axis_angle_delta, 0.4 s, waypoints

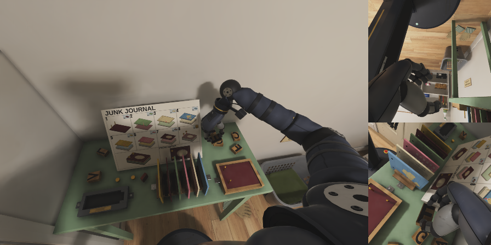R 444 -274 158, -14 -31 -94, 2 95 -31, 20, tips 15 23 124, 15 71 125, 6 45 62, -10 43 56, -22 42 51. L 143 88 -28, 41 -91 5, 44 25 87, 50, tips 15 -14 124, 21 -79 125, 4 -79 125, -12 -80 122, -27 -82 109. Base. Head -18 48. Camera 125 -25 673, 64 -21 -74, -31 -95 0

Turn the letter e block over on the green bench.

right position: 0.0 -3.8 -6.9; rotation: 0.66 0.46 -0.60 23.9; gripper: 0.5; thumb: 0.0 1.3 -0.3; index: 0.1 -1.3 -0.3; middle: 0.0 0.0 0.0; ring: 0.0 0.0 0.0; little: 0.1 -0.1 0.0
left position: 0.0 0.0 0.0; rotation: 0.64 -0.77 -0.05 0.2; gripper: 5.0; thumb: 0.0 0.0 0.0; index: 0.0 0.0 0.0; middle: 0.0 0.0 0.0; ring: 0.0 0.0 0.0; little: 0.0 0.0 0.0
